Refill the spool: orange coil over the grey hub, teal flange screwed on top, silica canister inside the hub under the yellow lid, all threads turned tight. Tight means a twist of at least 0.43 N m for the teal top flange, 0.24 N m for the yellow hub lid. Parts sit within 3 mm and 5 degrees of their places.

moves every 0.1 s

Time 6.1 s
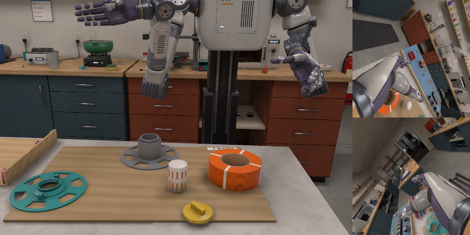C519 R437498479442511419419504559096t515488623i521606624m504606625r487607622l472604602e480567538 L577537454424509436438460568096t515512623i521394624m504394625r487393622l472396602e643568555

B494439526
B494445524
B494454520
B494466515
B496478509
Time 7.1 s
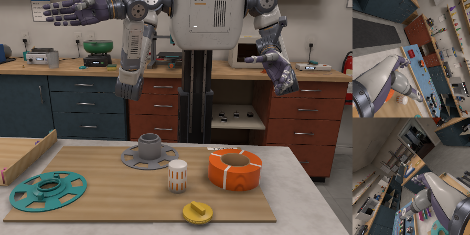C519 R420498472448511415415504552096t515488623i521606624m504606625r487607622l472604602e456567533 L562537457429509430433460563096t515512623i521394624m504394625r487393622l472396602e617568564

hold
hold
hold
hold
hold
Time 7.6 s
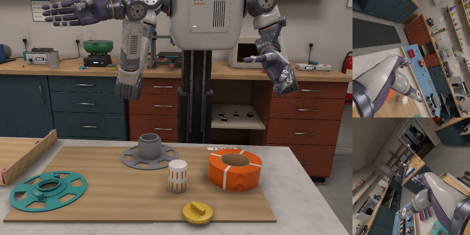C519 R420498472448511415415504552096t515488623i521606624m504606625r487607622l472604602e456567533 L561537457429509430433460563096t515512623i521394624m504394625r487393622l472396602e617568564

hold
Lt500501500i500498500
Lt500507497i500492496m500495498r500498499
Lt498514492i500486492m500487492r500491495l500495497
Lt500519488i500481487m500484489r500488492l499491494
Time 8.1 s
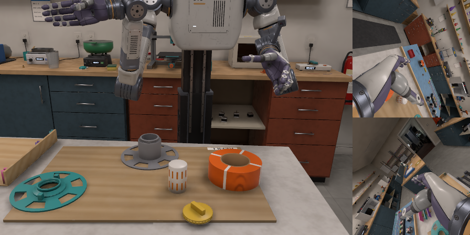C519 R420498472448511415415504552096t515488623i521606624m504606625r487607622l472604602e456567533 L561537457429509430433460563096t514522618i521386621m504385620r487387618l472393601e617568564

Lt500517488i500481486m500485489r500481486l498484486
Lt501510490i500489490l498484485
Li500494494m500492494r500490492
Lt500501497
Lm500497497r500498498l499497497
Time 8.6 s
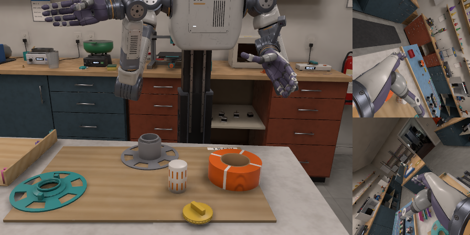C519 R420498472448511415415504552096t515488623i521606624m504606625r487607622l472604602e456567533 L561537457429509430433460563096t515536606i521370607m504370609r487370605l470376585e617568564

Rt500499500i500502500
Rt500493497i500508496m500504498r500502499
Rt500485492i500518490m500513493r500509495l499505497
Rt501481488i500521485m500516489r500517489l499509494
Rt498484488i500517487m500515488r500518487l498516486
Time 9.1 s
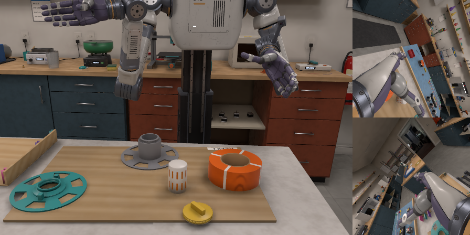C519 R420498472448511415415504552096t516471614i521624614m504620617r487620614l471611598e456567533 L561537457429509430433460563096t515536606i521370607m504370608r487369604l469375583e617568564

Rt499490491i500510490m500511491r500511491l498516485
Rt500495494i500504495m500508493r500508493
Rt501498497
Rm500502498l500503496
R503502495501498501500 L499502499500501499500
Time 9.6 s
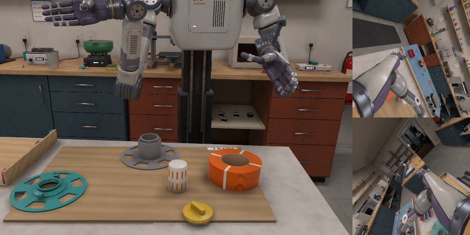C519 R420498472449511415415504552096t515464606i521629607m504630608r487630605l470624585e456567533 L561537457429509430433460563096t515536606i521370607m504370608r487369604l469375583e617568564

R508504485503494502500 L498504497500502497500
R515509472505489504500 L497507494501504495500
R523513461507484505500e496500503 L496510492501505493500
R531518454509481506500e493500504 L494514491501507491500
R537521452510479507500e492499503 L493517490501508489500
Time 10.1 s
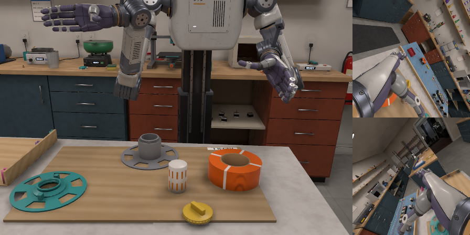C519 R429503457466517407406493533096t515464606i521629607m504630608r487631605l470624585e454568535 L559541454425517436435466567096t515536606i521370607m504370608r487369604l469375583e620566561

R542525452511477508500e492499504 L493519490501510487500
R545527456511476508500e492499503 L493521491502512486500
R548530460512475508500e491498502 L494521496502513484500
R549531465512476508500e491498500 L496519503502514482500
R550533470511475508500e490497499 L497519507502514482500
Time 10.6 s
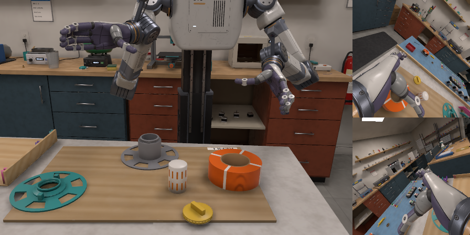C519 R454519434502534406403478490096t515464606i521629607m504630608r487631605l470624585e451567535 L555552452421539453443481580096t515536606i521370607m504370608r487369604l469375583e630559554

R552534474511475509500e489496498 L498521505502514482500
R554536481512474509500e488495499 L499523502502514482500
R555537490513473509500e487494499 L501525499502515481500
R554537501513473509500e484494501 L503526498502515481500
R554537511513472509500e482493500 L505525498502514482500
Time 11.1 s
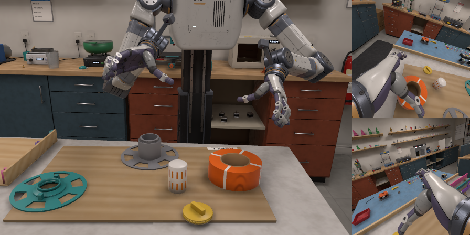C519 R482538427534555424422471444096t515464606i521629607m504630608r487631605l470624585e445564535 L556566454429566474461494592096t515536606i521370607m504370608r487369604l469375583e639549547

R554538516513471510500e482492499 L507525498502514482500
R552540517514471510500e484491494 L508525498502514482500
R551543517514471510500e486489490 L510525497502513483500
R548546517514471510500e489488486 L509525498502511485500
R545547520514470510500e490487483 L507524499501508489500
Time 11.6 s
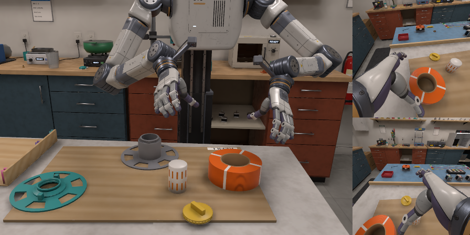C519 R512563437552579468470482406096t515464606i521629607m504630608r487631605l470624585e438560531 L561581454450586492485500599096t515536606i521370607m504369608r487369604l469375583e642542540

R542548524515469510500 L504522499501505493500
R534548525514471509500 L502519500500503497500
R525548522511476508500 L501517500500501499500
R516543516507484505500 L500514501
R508535508 L500510500
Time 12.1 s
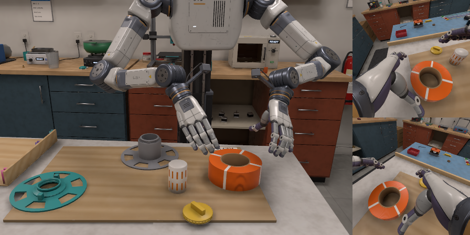C519 R526587449547588505511500401096t515464606i521629607m504630608r487631605l470624585e437556524 L562590454453588494488500599096t515536606i521370607m504369608r487369604l469375583e641544540

R502522502501498501500 L500506500
R500511501
L500501500
hold
hold
R504509502t500508508i500490509m500490509r500495504l502495506 L498510502t500493507i500507505m500510508r500510509l503508509
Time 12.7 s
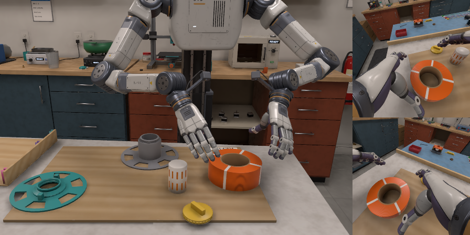C519 R526591449546588506512500401096t515464606i521629607m504630608r487631605l470624585e438557526 L562591454453588494488500599096t515536606i521370607m504369608r487369604l469375583e641544540

R508520504t500508507i500499501m500499501r500494505l501497504 L497521503t500490509
R509529504t500513508i500493503m500496501r500494505l501497504 L495529503i500506504m500505504r500505504l501503503
R508530501t500502501i500495503m500495503r500496504l501497503 L494530500t500500501i500504504m500503503r500503502l500502502
R507529501t500499500i500497503m500497504r500496504 L494529499t500501499i500503503m500501501l500501501
R506524501t500497499m500498503 L494523499t500501499i500503502e490507499
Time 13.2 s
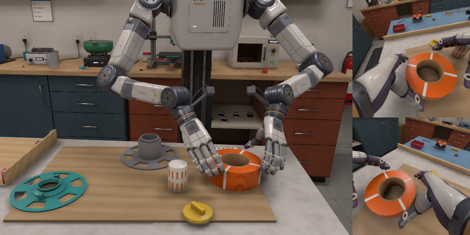C519 R530604450546588506512500401096t515473614i521621614m504622614r487623612l472618592e443561528 L560604454453588495488500599096t515529613i521379614m504379616r487379613l471382591e636550542

R503514500t500500501i500499501m500498502r500498501 L497513500t500498501
Rt500506503i500496502m500497501 L499504500
Rt501520509i500488506m500492503 Li500499499
Rt500502500i500499500m500499500 Lt500499501i500502501m500502501
Rt500495498i500500501m500498503r500496503l500496504 L500500500i500504503m500506504r500506504l500504504
